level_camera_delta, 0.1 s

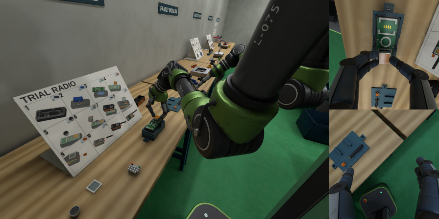R 282 324 837, -19 88 43, 91 0 40, 126, tips 0 -75 146, 12 74 147, -12 74 147. L -12 398 590, 0 100 0, -90 0 43, 21, tips 0 19 145, 12 -19 146, -12 -18 147. Base. Camera 478, 3 52 85, 100 -6 0

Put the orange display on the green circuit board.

R500500500i500500500m500500500 L500502501499500499485t500491497i500507498m500508498 B500500500
